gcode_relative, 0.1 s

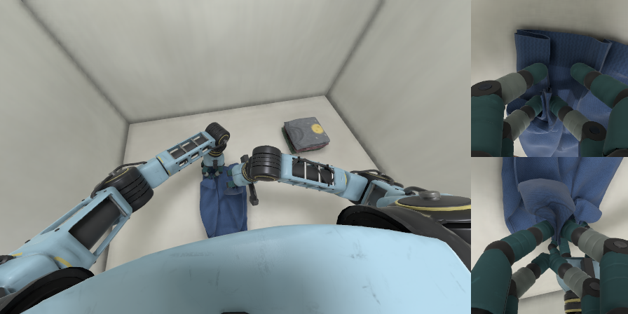R 324 -59 956, 27 24 -93, -7 97 23, 0, tips 18 -1 131, 19 15 131, -19 4 131, -19 -5 132. L 422 35 833, -19 24 -95, -4 -97 -24, 20, tips 19 27 131, 19 -10 131, -19 -11 133, -19 5 132. Base. Camera 119 -14 1479, 49 -10 -87, -19 -98 0

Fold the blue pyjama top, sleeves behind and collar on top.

T2 G91 G1 X-0.2 Y-1.3 Z6.3 A-1.2 B-1.2 C0.1 S19.7
